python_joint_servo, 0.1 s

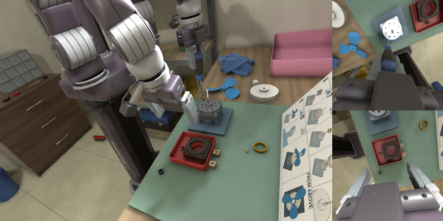R joints 18 9 36 105 26 35 -124, 380 -232 214, 3 26 -97, 99 -10 1, 94. L joints -30 8 31 103 0 37 -7, 360 17 243, 1 -1 -100, -60 -80 0, 29. Torso joints 799. Base. Camera 584 -545 497, -49 66 -57, 87 43 -24
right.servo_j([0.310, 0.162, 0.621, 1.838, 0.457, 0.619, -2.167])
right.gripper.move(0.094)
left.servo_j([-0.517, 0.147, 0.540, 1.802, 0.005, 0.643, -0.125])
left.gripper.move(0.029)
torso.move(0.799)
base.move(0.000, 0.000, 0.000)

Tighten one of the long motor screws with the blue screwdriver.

left.servo_j([-0.514, 0.160, 0.539, 1.793, -0.002, 0.653, -0.513])
left.gripper.move(0.000)
